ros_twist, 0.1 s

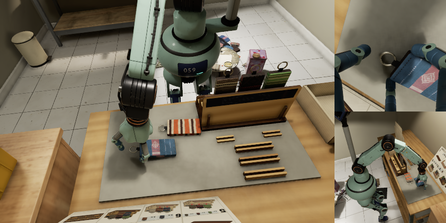R 505 -267 47, 0 -25 -97, 0 97 -25, 71, tips 0 -42 147, 38 23 147, -38 23 147. Base. Camera 845 -143 612, -65 -1 -76, 9 99 -8

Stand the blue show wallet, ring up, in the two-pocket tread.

twist: {linear: {x: 0.000, y: 0.047, z: 0.089}, angular: {x: 0.68, y: 0.02, z: 0.04}}
gripper: {position: 0.056}
thumb: {thumb_x: 0.000, thumb_y: 0.000, thumb_z: 0.000}
index: {index_x: 0.000, index_y: 0.000, index_z: 0.000}
middle: {middle_x: 0.009, middle_y: -0.005, middle_z: -0.008}
cmd_vel: {linear: {x: 0.000, y: 0.000}, angular: {z: 0.00}}
